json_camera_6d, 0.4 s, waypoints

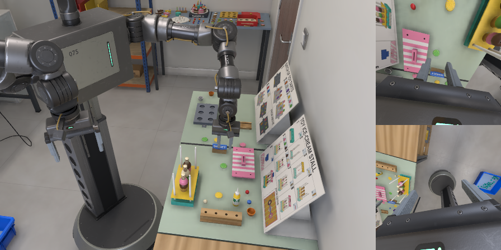R -311 76 852, 2 78 62, -94 23 -26, 110. L 157 87 1277, 1 78 63, -99 -9 13, 36. Base. Camera 1019, -2 -78 -62
{"right": {"position": [-0.311, 0.076, 0.852], "rotation": [0.341, 0.579, -0.741, -0.940, 0.226, -0.256], "gripper": 0.110}, "left": {"position": [0.157, 0.087, 1.277], "rotation": [-0.155, 0.620, -0.769, -0.988, -0.088, 0.129], "gripper": 0.036}, "base": [0.000, 0.000, 0.000]}

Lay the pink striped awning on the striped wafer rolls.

{"right": {"position": [-0.310, 0.076, 0.852], "rotation": [0.349, 0.578, -0.738, -0.937, 0.231, -0.262], "gripper": 0.110}, "left": {"position": [0.239, 0.118, 1.341], "rotation": [-0.159, 0.614, -0.773, -0.987, -0.086, 0.135], "gripper": 0.036}, "base": [0.000, 0.000, 0.000]}
